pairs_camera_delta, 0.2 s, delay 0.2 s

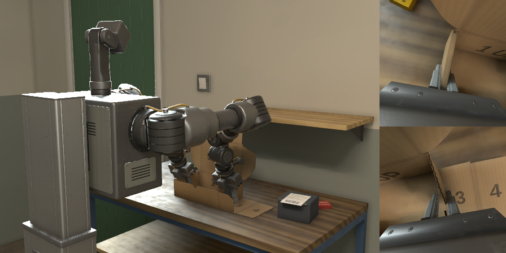R 170 289 1765, 25 88 42, 74 11 -66, 20. L -3 256 1920, 32 81 49, 74 11 -67, 10. Base. Camera 598, -1 -99 -17

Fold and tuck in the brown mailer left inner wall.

R: position x=-39 y=-4 z=+36 rotation rx=-0.1 ry=+0.0 rz=+0.0 grip=-1 | L: position x=-40 y=-1 z=+37 rotation rx=+1.0 ry=+0.0 rz=-0.8 grip=-2 | base forward=+0 left=+0 turn_left=+0.0
